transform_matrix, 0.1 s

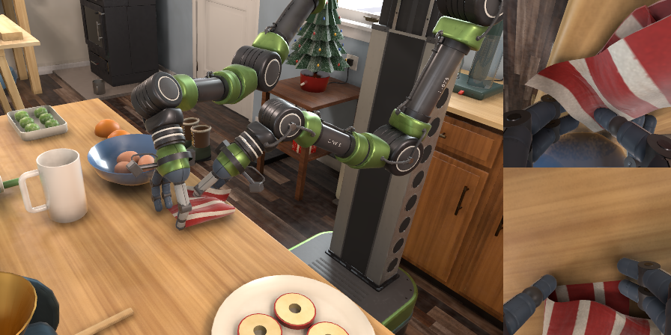R 727 37 19, 6 2 -100, -8 -100 -2, 60, tips 0 -39 145, 12 38 147, -12 38 146. L 634 9 25, 29 -53 -80, 92 38 8, 13, tips 0 15 145, 12 -15 147, -12 -15 147. Camera 1063 663 532, -57 -66 -50, -78 63 6
right matrix: 0.995 -0.082 0.058 0.727 -0.083 -0.996 0.016 0.037 0.057 -0.020 -0.998 0.019; gripper: 0.060; thumb: 0.000 -0.039 0.145; index: 0.012 0.038 0.147; middle: -0.012 0.038 0.146
left matrix: -0.261 0.922 0.287 0.634 0.760 0.379 -0.527 0.009 -0.595 0.081 -0.800 0.025; gripper: 0.013; thumb: 0.000 0.015 0.145; index: 0.012 -0.015 0.147; middle: -0.012 -0.015 0.147

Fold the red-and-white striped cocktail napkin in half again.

right matrix: 0.995 -0.082 0.058 0.727 -0.083 -0.996 0.020 0.036 0.056 -0.025 -0.998 0.016; gripper: 0.061; thumb: 0.000 -0.039 0.146; middle: -0.012 0.041 0.147
left matrix: -0.279 0.929 0.243 0.635 0.760 0.368 -0.535 0.009 -0.587 0.036 -0.809 0.022; gripper: 0.014; thumb: 0.000 0.016 0.145; index: 0.012 -0.017 0.148; middle: -0.012 -0.014 0.146
